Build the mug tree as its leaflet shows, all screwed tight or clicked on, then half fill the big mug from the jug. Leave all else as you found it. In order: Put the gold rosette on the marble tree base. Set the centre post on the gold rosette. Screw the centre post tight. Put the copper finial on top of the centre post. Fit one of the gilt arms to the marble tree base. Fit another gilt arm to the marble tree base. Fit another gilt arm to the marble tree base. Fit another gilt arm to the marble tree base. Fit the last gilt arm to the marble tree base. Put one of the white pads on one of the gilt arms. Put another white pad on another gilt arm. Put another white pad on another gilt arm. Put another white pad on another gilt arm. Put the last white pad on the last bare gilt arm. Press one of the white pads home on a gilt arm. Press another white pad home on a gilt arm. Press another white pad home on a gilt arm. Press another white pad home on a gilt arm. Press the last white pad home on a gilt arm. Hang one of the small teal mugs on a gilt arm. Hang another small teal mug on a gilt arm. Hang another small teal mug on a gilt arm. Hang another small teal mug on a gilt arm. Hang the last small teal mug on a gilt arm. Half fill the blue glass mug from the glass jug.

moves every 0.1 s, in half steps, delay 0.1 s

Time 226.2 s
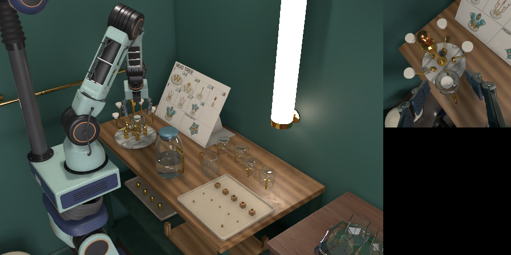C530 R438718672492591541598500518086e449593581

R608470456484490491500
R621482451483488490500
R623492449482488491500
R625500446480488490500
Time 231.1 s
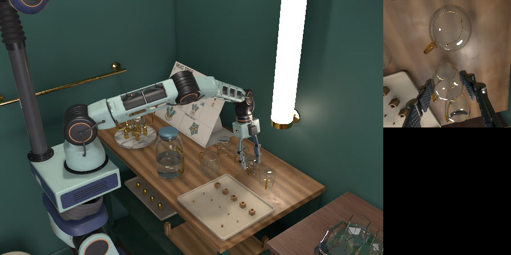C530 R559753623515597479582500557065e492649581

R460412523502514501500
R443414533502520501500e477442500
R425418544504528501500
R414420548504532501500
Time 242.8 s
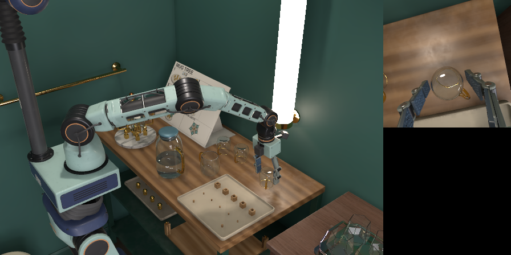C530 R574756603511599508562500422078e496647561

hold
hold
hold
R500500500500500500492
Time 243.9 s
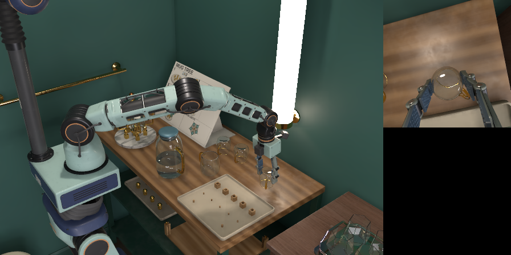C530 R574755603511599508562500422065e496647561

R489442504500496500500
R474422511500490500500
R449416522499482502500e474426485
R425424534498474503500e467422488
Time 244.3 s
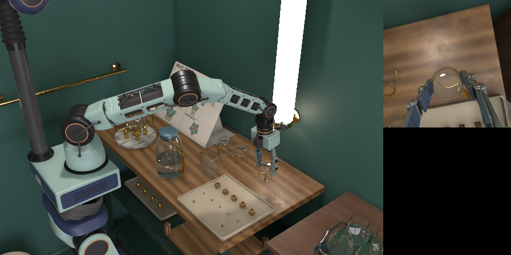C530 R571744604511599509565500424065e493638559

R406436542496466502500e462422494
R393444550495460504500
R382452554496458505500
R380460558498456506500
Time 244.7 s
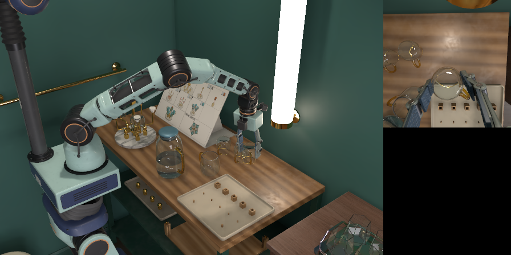C530 R552730612508599509581498441065e485621558

R379466559498456506500
R382468562498456506500e468460509
R383468567499454504500e470468513
R387468571499454504500e474474518
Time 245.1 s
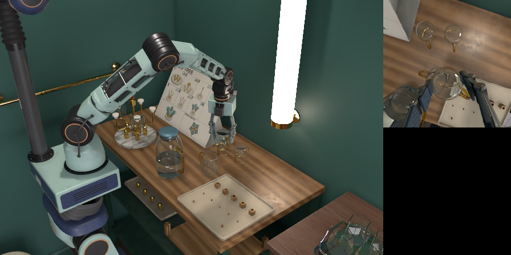C530 R526722625503600508596500471065e476609559

R390468578499454504500e478482526
R393466583500456503500e485488531
R398468584502456504500e488494536
R403468587502456504500e493502542
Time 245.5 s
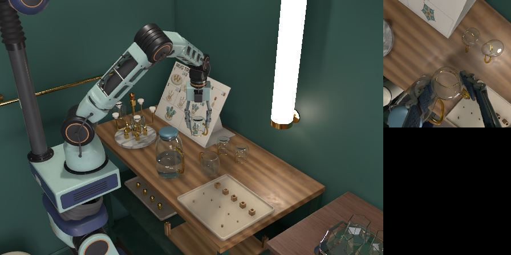C530 R499714643498600508600501509065e470604567

R405468594502456504500
R410468597502456504500
R412468601505456504500
R415472601505456504500
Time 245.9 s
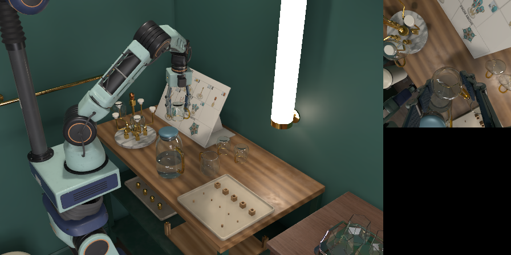C530 R481708661493599507593504538065e469605576

R415476604506456505500
R415482604508456503500e494542578
R425496591506462502500e492544574
R437508578506468502500
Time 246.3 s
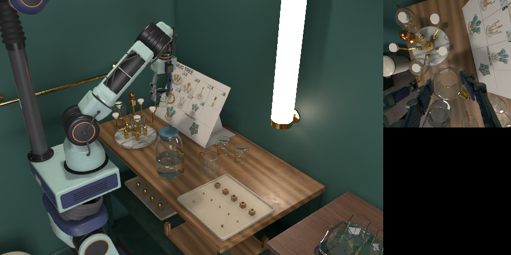C530 R460702686488599508572504569065e467615597

R460524550504480501500
R479534524504490501500
R494528508
R499518502
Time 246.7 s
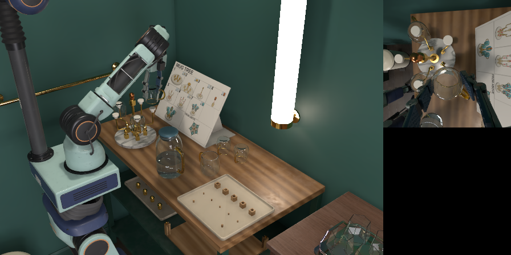C530 R452708695486599508562503578065e466621604

R501510498500500500500
hold
hold
R500498500
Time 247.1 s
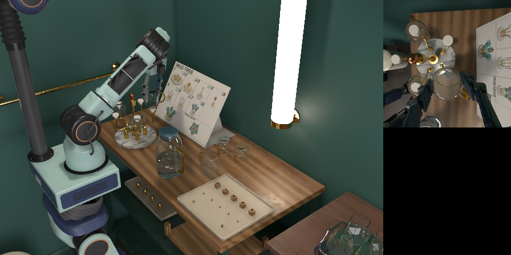C530 R452710695486599508562503578065e466621604

R500500500
R502510501497500500500
R503524502497502500500
R503544502497502500500
R500560500
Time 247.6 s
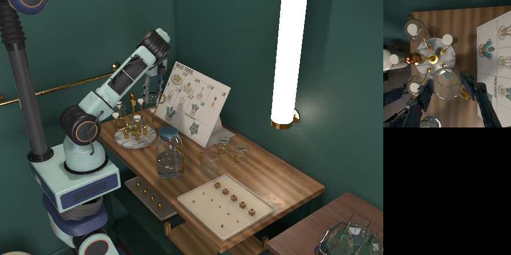C530 R452713696485599507563504578065e467624606

R497568500
R498564499
R498548499e510524507
R500532497
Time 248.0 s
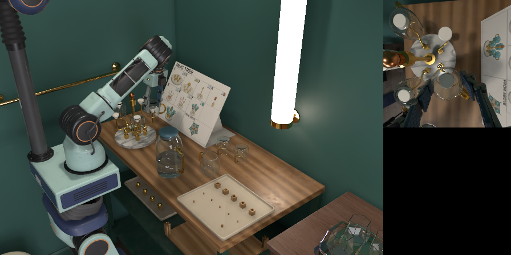C530 R452728696485599506563504578065e468630609

R501520498
R500514500
hold
hold
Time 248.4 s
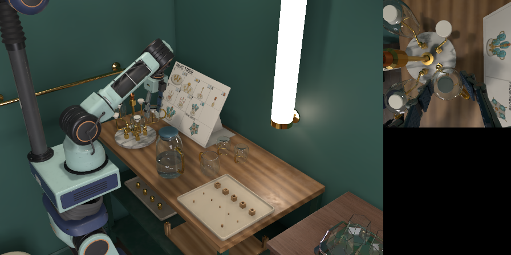C530 R452732696485599507563504578065e469631609

hold
R500500500500500500521
hold
hold
hold
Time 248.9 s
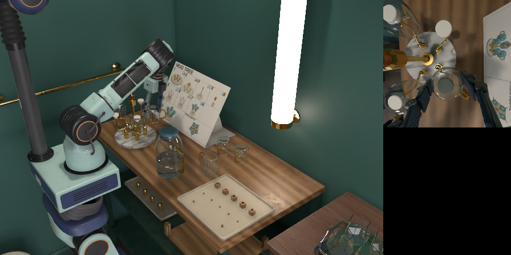C530 R452732696485599507563504578079e469631609

hold
hold
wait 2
R500488500
R498474499
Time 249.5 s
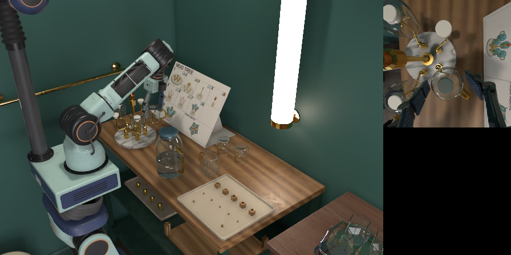C530 R452732696485599507563504578086e469631609

R500452500
R504440498
R519444492498504499500
R536458482498510499500
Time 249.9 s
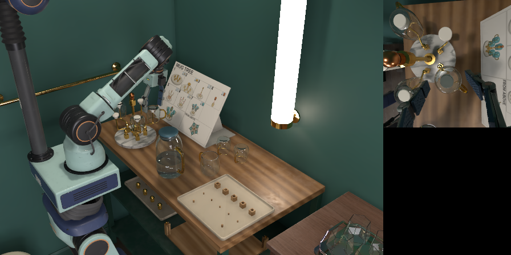C530 R452723695486599507563504578086e468627607

R564476468498518499500
R589490457498524499500e529488452
R604502448498528499500e534496448
R611510445498530499500
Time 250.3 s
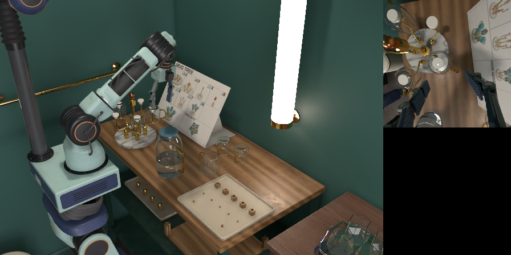C530 R468717688488599508574504567086e473622597

R615516443500530497500
R615520443500530497500
R615522443500530497500
R615524443500530497500
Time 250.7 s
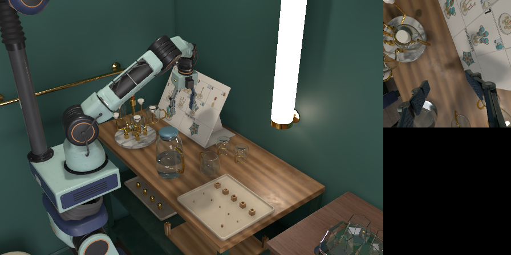C530 R490720677491599510586503551086e477622589

R612524444500530497500e528520466
R612526444500532497500e529526467
R615530443500530497500
R613532445501530498500
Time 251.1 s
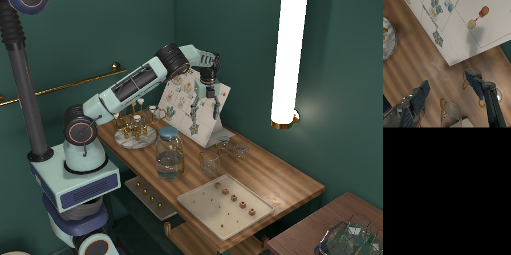C530 R518726663495599511596502527086e485628580

R609534447502530497500
R604536448502528497500
R591538455502524497500
R575540463501520498500
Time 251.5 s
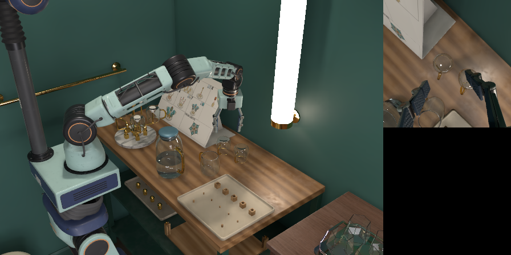C530 R539732653498599513600501508086e489635578

R551538475500514497500
R530534487500508497500
R514524495
R504516498
